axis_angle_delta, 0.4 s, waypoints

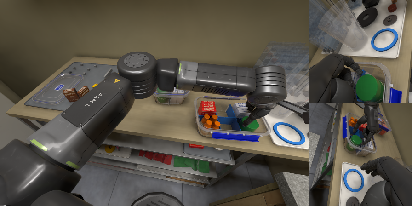R 460 -480 1021, 0 1 -100, 26 97 1, 96, tips 15 -12 123, 21 106 124, 4 106 125, -13 107 122, -28 104 102. L 480 -214 942, -2 0 -100, -79 62 2, 37, tips 12 -12 124, 20 -84 125, 6 -43 74, -10 -40 66, -21 -39 60. Base. Head 19 43. Camera 111 23 1336, 63 25 -74, 33 -94 -3

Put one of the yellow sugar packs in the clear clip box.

right position: 0.0 0.0 0.0; thumb: 0.0 0.0 0.0; index: 0.0 0.0 0.0
left position: 1.8 8.0 3.7; rotation: -0.10 0.01 0.99 17.0; gripper: 3.7; thumb: 0.3 0.1 0.0; index: -0.4 0.1 0.0; middle: 0.0 0.0 0.0; ring: 0.0 0.0 0.0; little: 0.0 0.0 0.0
base: 0.0 0.0 0.0
